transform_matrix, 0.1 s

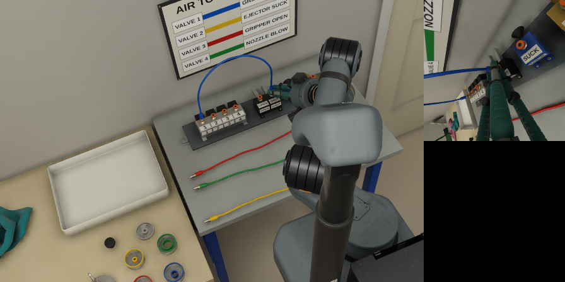R 695 -68 78, 76 35 -55, 12 -91 -40, 15. Base. Camera -339 367 1403, 57 -11 -81, -35 -93 -13
matrix: 0.637 0.121 0.761 0.695 -0.241 -0.907 0.346 -0.068 0.732 -0.404 -0.548 0.078; gripper: 0.015
base: 0.000 0.000 0.000

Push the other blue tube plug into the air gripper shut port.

matrix: 0.641 0.118 0.759 0.696 -0.240 -0.908 0.344 -0.068 0.729 -0.402 -0.553 0.080; gripper: 0.006
